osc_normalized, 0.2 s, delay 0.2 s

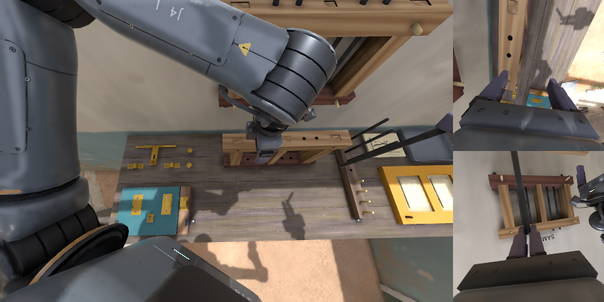R 499 -235 594, 58 70 -42, -77 64 0, 11. L 400 26 391, 0 0 -100, -86 -51 0, 81. Base. Camera 207 26 811, 30 16 -94, 48 -88 0

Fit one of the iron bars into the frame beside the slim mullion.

[0.127, 0.283, 0.017, 0.012, -0.003, 0.100, 1.00, 0.000, 0.000, 0.000, 0.000, 0.000, 0.000, -0.73, 0.000, 0.000, 0.000]
